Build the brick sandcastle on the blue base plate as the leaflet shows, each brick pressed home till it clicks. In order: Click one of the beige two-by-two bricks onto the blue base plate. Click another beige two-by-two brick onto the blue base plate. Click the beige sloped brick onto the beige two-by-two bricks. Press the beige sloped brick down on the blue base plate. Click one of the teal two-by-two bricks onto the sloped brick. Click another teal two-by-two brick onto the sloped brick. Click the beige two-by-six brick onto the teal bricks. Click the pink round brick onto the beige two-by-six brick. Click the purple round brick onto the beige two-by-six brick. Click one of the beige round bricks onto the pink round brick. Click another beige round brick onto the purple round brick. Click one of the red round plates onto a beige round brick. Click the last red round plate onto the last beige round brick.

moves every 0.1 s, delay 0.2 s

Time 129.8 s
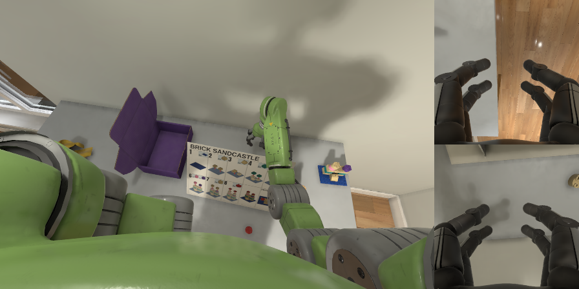C563 R544687346500600500403500524046t519469646i518531647m482530647r482469646e548633269 L375666256500600500482500402046t518531647i518469647m482469647r482531647e447631253

R491500500
R499500499500500500500
hold
R501499499
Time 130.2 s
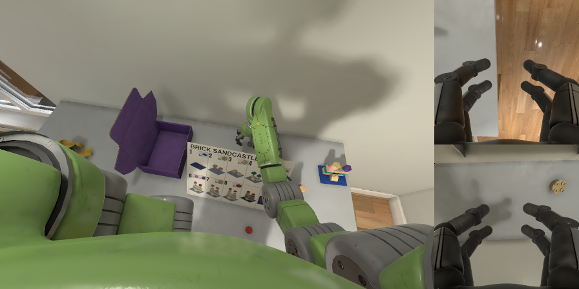C563 R537688347500600500402500521046t519469646i518531647m482530647r482469646e546633270 L375666256500600500482500402046t518531647i518469647m482469647r482531647e447631253

B500499501
B500492509
B501478524
B503462540
B504451551
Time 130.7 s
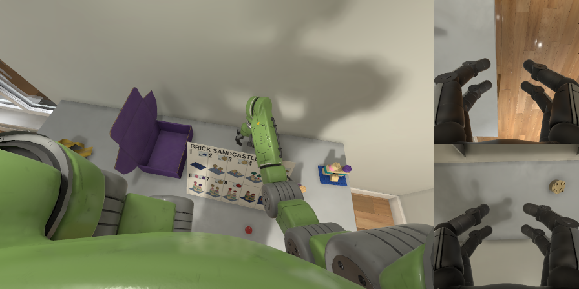C563 R538688347500600500402500521046t519469646i518531647m482530647r482469646e549633270 L376667256500600500482500402046t518531647i518469647m482469647r482531647e451630252

B504447556
B504448555
B504455547
B503468535
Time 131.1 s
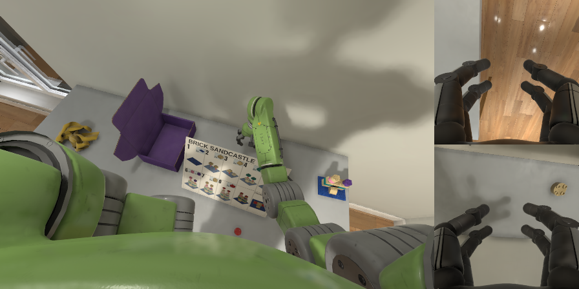C563 R537688347500600501402499521046t519469646i518531647m482530647r482469646e547633271 L376666256500600500482500402046t518531647i518469647m482469647r482531647e450631252

B501484518
hold
hold
hold
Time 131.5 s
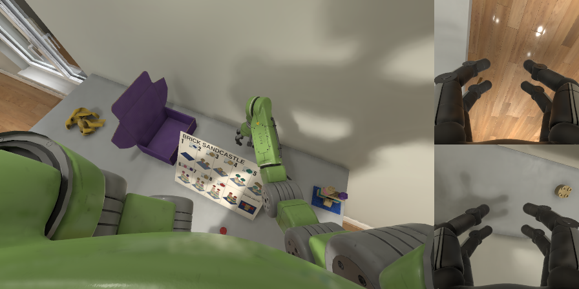C563 R535688347499600500402499521046t519469646i518531647m482530647r482469646e543633271 L374666256499600500482500402046t518531647i518469647m482469647r482531647e444631253

hold
hold
hold
R502500499
